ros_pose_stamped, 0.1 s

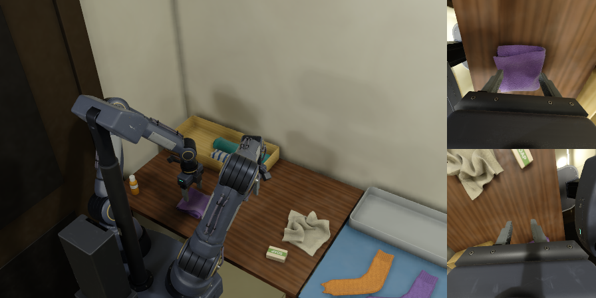R 415 -166 181, -5 0 -100, -96 27 5, 39. L 400 104 69, 0 0 -100, 100 0 0, 78. Base. Camera -607 -828 1376, 62 47 -63, 57 -82 -5
right_pose: {position: {x: 0.4150, y: -0.1662, z: 0.1815}, orientation: {x: 0.604, y: -0.796, z: -0.016, w: 0.020}}
right_gripper: {position: 0.0391}
left_pose: {position: {x: 0.4001, y: 0.1041, z: 0.0694}, orientation: {x: 0.706, y: 0.708, z: 0.001, w: 0.000}}
left_gripper: {position: 0.0776}
base: {forward: 0.0000, left: 0.0000, turn_left: 0.000}

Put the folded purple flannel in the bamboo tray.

right_pose: {position: {x: 0.4151, y: -0.1660, z: 0.1814}, orientation: {x: 0.604, y: -0.796, z: -0.016, w: 0.020}}
left_pose: {position: {x: 0.3980, y: 0.0950, z: 0.0558}, orientation: {x: 0.706, y: 0.708, z: 0.001, w: 0.001}}
